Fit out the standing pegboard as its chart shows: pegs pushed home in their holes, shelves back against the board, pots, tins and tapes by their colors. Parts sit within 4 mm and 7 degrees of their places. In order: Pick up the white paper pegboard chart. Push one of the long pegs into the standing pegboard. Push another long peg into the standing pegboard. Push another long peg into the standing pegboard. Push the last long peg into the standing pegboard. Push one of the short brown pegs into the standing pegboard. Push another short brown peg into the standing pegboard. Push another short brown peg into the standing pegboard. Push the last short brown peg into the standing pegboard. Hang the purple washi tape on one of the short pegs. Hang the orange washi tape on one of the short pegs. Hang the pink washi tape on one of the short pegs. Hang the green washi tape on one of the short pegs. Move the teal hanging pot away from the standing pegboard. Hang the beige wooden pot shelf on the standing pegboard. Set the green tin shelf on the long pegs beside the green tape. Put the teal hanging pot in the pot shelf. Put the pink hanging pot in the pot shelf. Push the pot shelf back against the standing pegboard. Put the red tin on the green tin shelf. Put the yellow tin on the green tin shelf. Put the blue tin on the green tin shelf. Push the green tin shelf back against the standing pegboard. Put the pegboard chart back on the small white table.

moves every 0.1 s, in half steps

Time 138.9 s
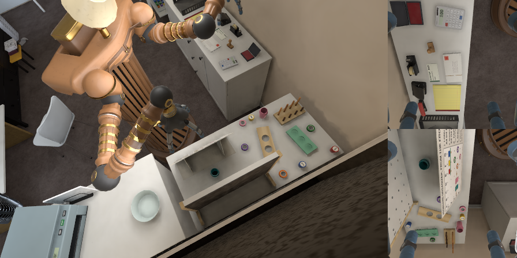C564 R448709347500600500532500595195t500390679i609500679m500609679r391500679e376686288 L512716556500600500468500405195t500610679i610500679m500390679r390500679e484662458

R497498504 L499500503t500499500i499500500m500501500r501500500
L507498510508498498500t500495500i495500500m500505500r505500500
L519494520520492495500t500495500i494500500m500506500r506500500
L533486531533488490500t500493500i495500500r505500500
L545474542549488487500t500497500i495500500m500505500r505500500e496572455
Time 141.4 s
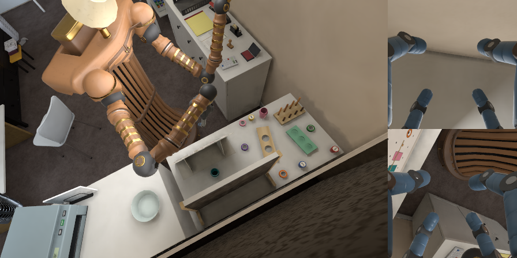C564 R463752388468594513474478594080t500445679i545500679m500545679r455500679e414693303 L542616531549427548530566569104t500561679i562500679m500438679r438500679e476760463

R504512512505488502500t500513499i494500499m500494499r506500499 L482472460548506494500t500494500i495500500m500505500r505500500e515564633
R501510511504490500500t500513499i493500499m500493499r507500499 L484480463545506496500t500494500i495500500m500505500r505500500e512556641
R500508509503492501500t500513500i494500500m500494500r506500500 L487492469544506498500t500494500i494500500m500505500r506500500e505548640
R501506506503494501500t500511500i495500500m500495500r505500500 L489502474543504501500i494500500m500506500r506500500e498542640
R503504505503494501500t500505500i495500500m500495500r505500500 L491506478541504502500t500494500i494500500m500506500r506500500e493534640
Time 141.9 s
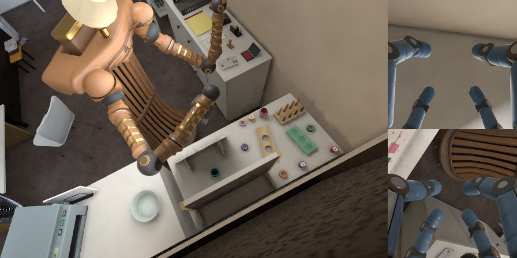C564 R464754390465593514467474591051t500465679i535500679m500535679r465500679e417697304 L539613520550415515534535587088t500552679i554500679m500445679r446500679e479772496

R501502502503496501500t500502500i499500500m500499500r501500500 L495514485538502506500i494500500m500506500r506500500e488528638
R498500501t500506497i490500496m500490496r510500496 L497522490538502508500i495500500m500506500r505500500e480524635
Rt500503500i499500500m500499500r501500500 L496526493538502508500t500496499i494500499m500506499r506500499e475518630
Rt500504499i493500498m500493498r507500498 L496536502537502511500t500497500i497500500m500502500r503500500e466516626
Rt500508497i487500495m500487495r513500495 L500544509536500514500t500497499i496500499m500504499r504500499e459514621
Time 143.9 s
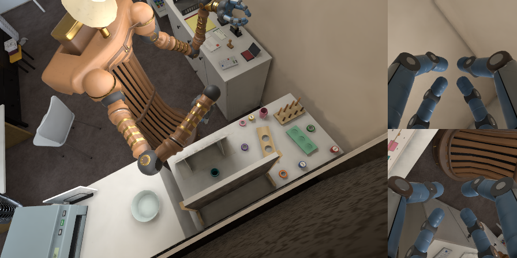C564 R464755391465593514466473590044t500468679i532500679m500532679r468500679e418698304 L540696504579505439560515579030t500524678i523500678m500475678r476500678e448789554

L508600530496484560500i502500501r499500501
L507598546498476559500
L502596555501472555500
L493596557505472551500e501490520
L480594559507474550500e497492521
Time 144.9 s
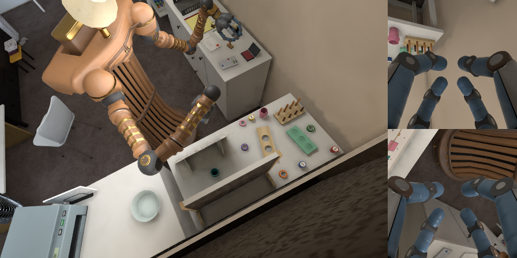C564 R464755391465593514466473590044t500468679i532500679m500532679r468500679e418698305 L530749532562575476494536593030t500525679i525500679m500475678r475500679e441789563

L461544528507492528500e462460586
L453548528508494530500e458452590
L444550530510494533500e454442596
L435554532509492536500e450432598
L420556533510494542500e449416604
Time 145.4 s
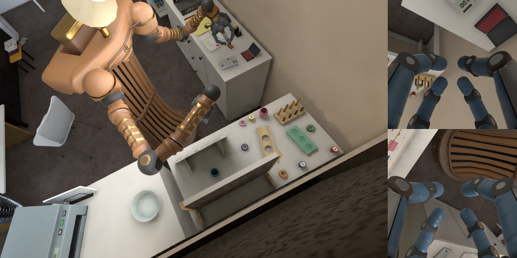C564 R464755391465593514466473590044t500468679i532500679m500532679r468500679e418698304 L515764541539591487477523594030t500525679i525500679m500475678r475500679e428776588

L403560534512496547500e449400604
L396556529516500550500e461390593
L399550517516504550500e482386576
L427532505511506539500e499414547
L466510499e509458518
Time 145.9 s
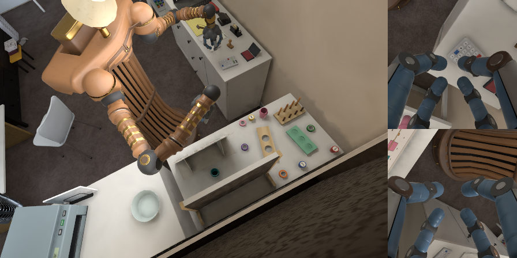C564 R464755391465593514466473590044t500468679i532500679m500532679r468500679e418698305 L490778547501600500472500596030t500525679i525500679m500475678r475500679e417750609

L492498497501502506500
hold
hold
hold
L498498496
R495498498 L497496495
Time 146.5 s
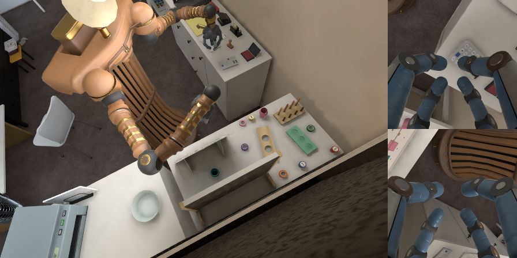C564 R464755391465593514466473590044t500468679i532500679m500532679r468500679e418698305 L490778547500600500473499596030t500525679i525500679m500475678r475500679e418748610

R494498496
hold
L496498497
hold
hold
B504503494
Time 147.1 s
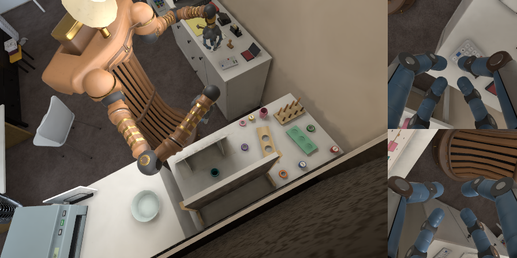C564 R464754391465593514466473590044t500468679i532500679m500532679r468500679e418698304 L490777547500600500473500596030t500525679i525500679m500475678r475500679e419748610

B511508483
B518514471
B526519460
B533524450
B538528441
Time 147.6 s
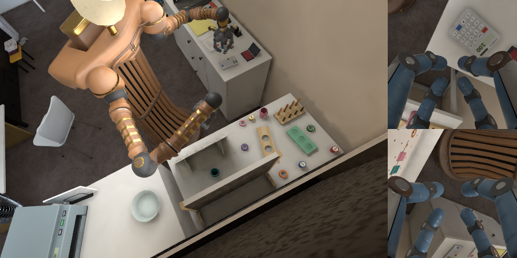C564 R468754381467593519478473594044t500468679i532500679m500532679r468500679e412698302 L513777533500600500485500599030t500525679i525500679m500475678r475500679e450748605

B543530434
B547532428
B549533425
B550534423
B549534424
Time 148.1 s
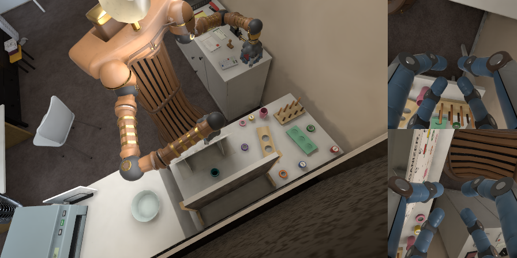C564 R473755360473593527504473596044t500468679i532500679m500532679r468500679e396698299 L557777494500600500512500599030t500525679i525500679m500475678r475500679e516748580

B548533426
B545531431
B541528437
B535525445
L495496502498500499500 B529521454
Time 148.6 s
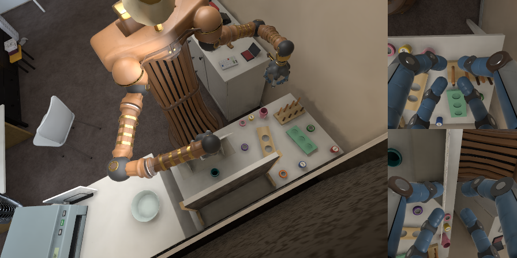C564 R472755340481592533528473592044t500468679i532500679m500532679r468500679e382698300 L587778448500600501537499593030t500525679i525500679m500475678r475500679e569748542

B522516465
B514511477
B507506489
hold
hold
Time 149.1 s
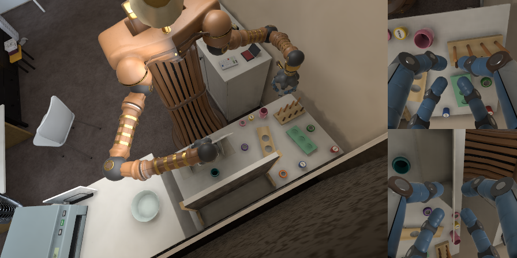C564 R470754334483593534535473590044t500468679i532500679m500532679r468500679e378698301 L594777433500600500544500590030t500525679i525500679m500475678r475500679e582748528

hold
hold
hold
hold
hold
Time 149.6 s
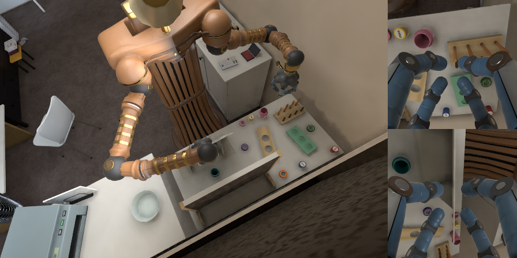C564 R471755334483592534535473590044t500468679i532500679m500532679r468500679e379698301 L594777433500600500544500590030t500525679i525500679m500475678r475500679e582749528

hold
R493514508
R490530513
R489538517
R489538517
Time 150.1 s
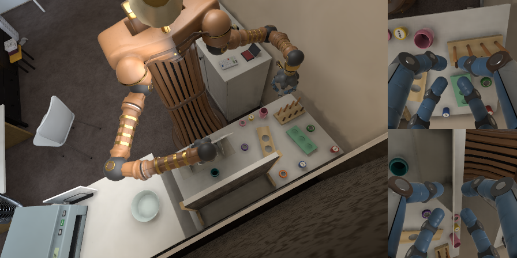C564 R469760336483593534535473590044t500468679i532500679m500532679r468500679e378702301 L594777434500600500544500590030t500525679i525500679m500475678r475500679e582749528

R489538517e497516501
R489536517
R491536518
R491536518
R490536515498500499500
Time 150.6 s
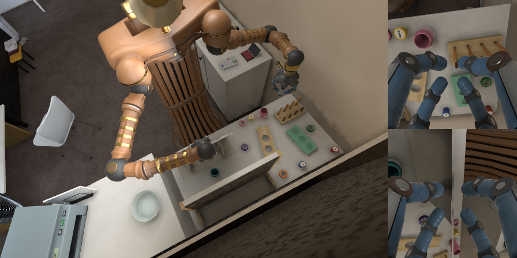C564 R467771341483592534535473590044t500468679i532500679m500532679r468500679e376708301 L594777434500600500544500590030t500525679i525500679m500475678r475500679e582749528

R491530511t500503500i498500500m500498500r502500500
R493518508t500505500i496500500m500496500r504500500
Rt500505500
Rt500505500i496500500m500495500r505500500
Rt500505500i496500500m500495500r505500500
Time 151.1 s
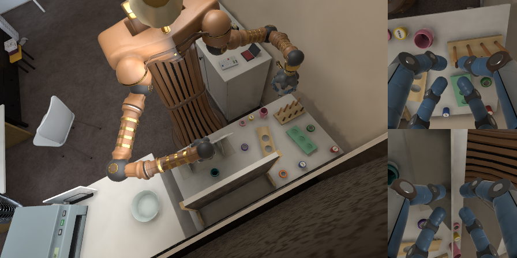C564 R466775343483593533535474590036t500473679i529500679m500529679r471500679e375710301 L594777434500600500544500590030t500525679i525500679m500475678r475500679e582749528

Rt500505500i496500500
Rt500505500i495500500m500495500r505500500
Rt500505500i495500500m500495500r505500500
Rt500505500i495500500m500495500r505500500
Rt500505500i495500500m500495500r505500500
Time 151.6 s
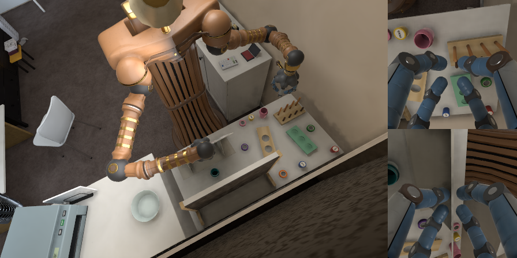C564 R466775343483593533535474590020t500482679i522500679m500521679r479500679e375710301 L594777434500600500544500590030t500525679i525500679m500475678r475500679e582749528

Rt500505500i495500500m500495500r505500500
Rt500505500i495500500m500495500r505500500
Rt500506500i495500500m500494500r506500500
Rt500500499i494500500m500494500r506500500
Rt500499499i494500499m500499499r506500499
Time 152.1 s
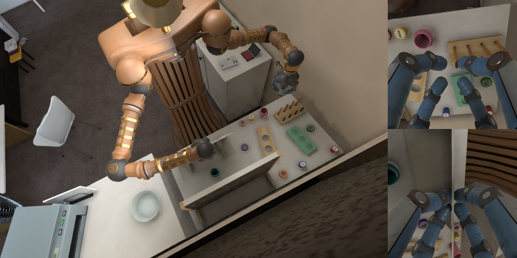C564 R466775342483593533535474590008t500487680i516500680m500515680r486500680e375710301 L594777434500600500544500590030t500525679i525500679m500475678r475500679e582749528

Ri499500499r506500499
Rt500508497i492500495m499491495r508501495
Rt500514493i485499490m499483491r515501490
Rt500518490i478499486m499477486r522501485
Rt500516491i479498487m499478487
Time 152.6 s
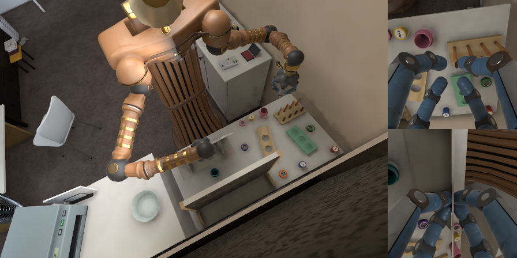C564 R466775343483593533534474590003t500489679i512501678m501512678r489500678e375710301 L594777434500600500544500590030t500525679i525500679m500475678r475500679e582749528

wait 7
Ri480497488m497480487
hold
hold
hold
hold
R497496503
R493492512497500497500i481496488r521501486
R487488521491500494500
R483486526489500495500e491482501
R484486528491500496500e494480500
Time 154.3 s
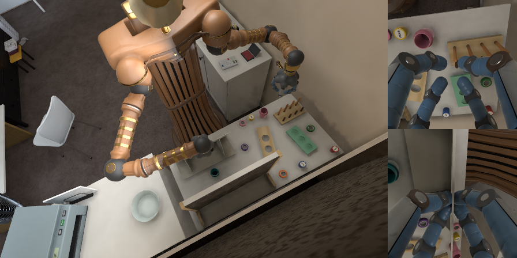C564 R465773346486595528534478592003t500489679i512501678m501512678r489499678e373708302 L594777434500600500544500590030t500525679i525500679m500475678r475500679e582749528

R485486526491500494500e493482501
R485486526491500494500
R485486526491500494500i480495488m496480488
R486484524493500495500
R490472515
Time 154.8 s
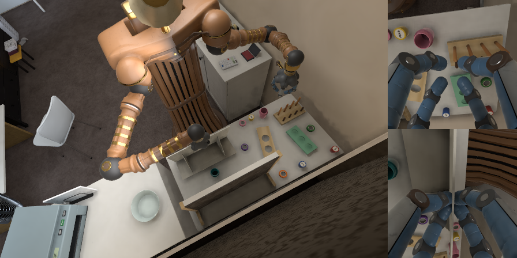C564 R462770353491598520533484593003t500489679i512501678m501512678r489499678e371704302 L594777434500600500544500590030t500525679i525500679m500475678r475500679e582749528

R494456504
R496432498500504500500e497458501
R496412494500508500500i481494488e495444502 Le503500497
R491402490502516501500e486442507
R487398484502524501500e474440511
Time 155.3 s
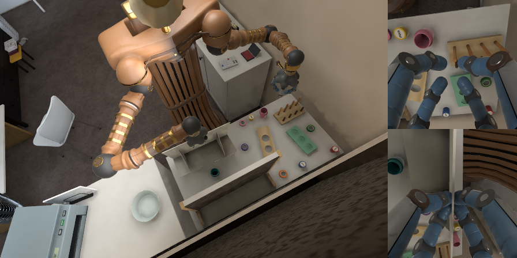C564 R461751352492598520539485591003t500489679i512500678m501511678r489499678e368692303 L594777434500600500544500590030t500525679i525500679m500475678r475500679e582748528

R477402478502532501500e458442518
R470404468500536500500
R459410462500540500500
R449416460502542501500
R442424457502544501500t500516490i481493487m496481488r521502486e420460543
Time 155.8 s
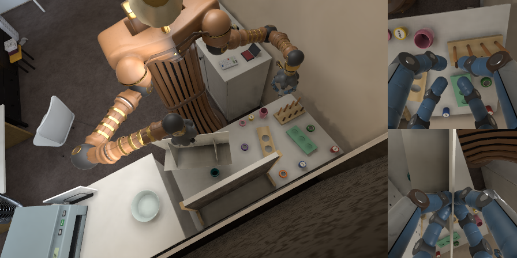C564 R454727344499598521565485574003t500489679i512500678m501511678r489499678e352678310 L594777434500600500544500590030t500525679i525500679m500475678r475500679e582748528

R434432454501544503500e415460550
R426440453501544503500e415470554
R423446451500544500500e416478559
R419452450500544500500e419484562
R414458452499544502500e425488562
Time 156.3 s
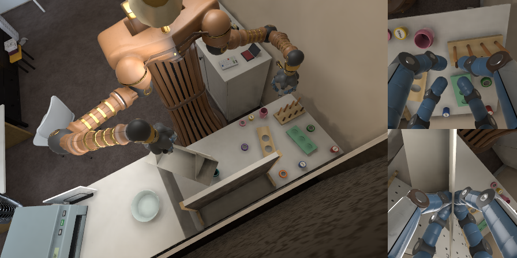C564 R433709330509598520592484537003t500489679i512500678m501511678r489499678e327670327 L594777434500600500544500590030t500525679i525500679m500475678r475500679e582749528

R413464454501542503500e429490564
R413468454499540502500e434490566 L500502500500498500500
R411472453499540502500e441494567 L500522494494490500500e492502510
R410474455499540502500e446496564 L502544484487480499500e483498526
R408476454499540502500i481492487m495482488e451496562 L506562479488472497500e488482530
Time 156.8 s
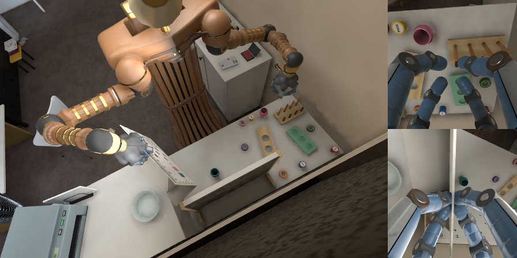C564 R409701316516598515599485498003t500489679i512500678m501511678r489499678e309669345 L594782431500600496536504593030t500525679i525500679m500475678r475500679e581749531

R408478456499538502500e456498560 L509574473490468498500e501462524
R408480456500538500500e464498557 L515578469497466501500e523452501
R412482456499534502500e471498551 L518574471506468502500e531476472
R428486464499522502500e481500531 L517558479510476502500e527502461
R451490476i481491488m495482489r522503485e490504515 L512540487510486502500
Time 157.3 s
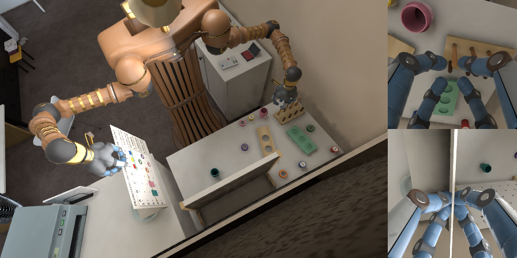C564 R385697304520598510593485467003t500489679i512500678m501511678r489499678e299669360 L598802424500600498509502600030t500525679i525500679m500475678r475500679e586742528

R474494490e498498506 L506520496
Re500498500 L501504503500498500500
L498498504
hold
hold
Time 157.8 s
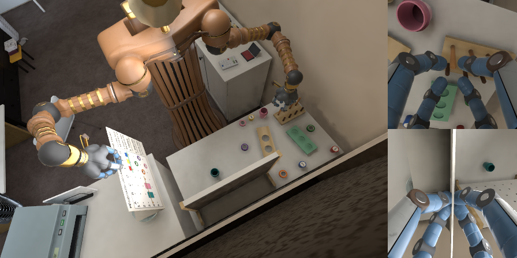C564 R382696303519598510593485467003t500489679i512500678m501511678r489499678e298670361 L599804423500600500506500600030t500525679i525500679m500475678r475500679e586743527

hold
R502498501 L501500503
R504498501
L501500503
Ri481490488m494483490 L501500503
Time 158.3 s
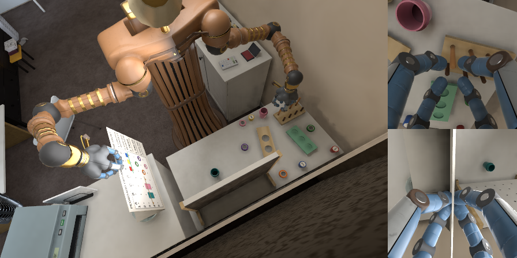C564 R382696302519598510593485467003t500489679i512500678m501511678r489499678e299669360 L599805423500600500506500600030t500525679i525500679m500475678r475500679e586743527

hold
hold
L500510500
L503522497
L503528497
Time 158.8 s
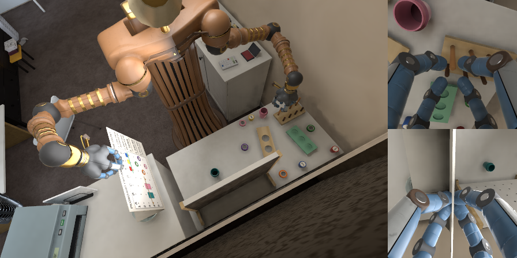C564 R382696302519598510593485467003t500489679i512500678m501511678r489499678e299669360 L599807423500600500506500600030t500525679i525500679m500475678r475500679e586744526

L503528499
L502530501
L499530502t500497500i497500500m500502500r502500500
L499520502t500494500i495500500m500504500r504500500
Lm500504500r505500500
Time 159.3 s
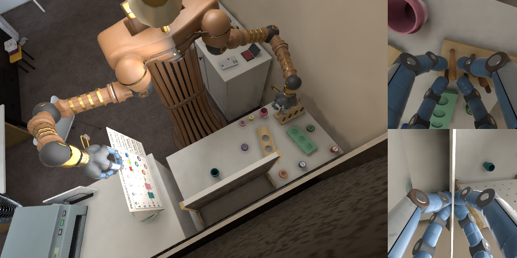C564 R382696302519598510593485467003t500489679i512500678m501511678r489499678e299669360 L600815422500600500506500600026t500522679i523500679m500476679r477500679e585748526

Lt500494500i495500500m500505500r505500500
Lt500494500i495500500m500505500r505500500
Lt500494500i495500500m500505500r505500500
Lt500494500i494500500m500505500r505500500
Lt500494500i494500500m500505500r505500500
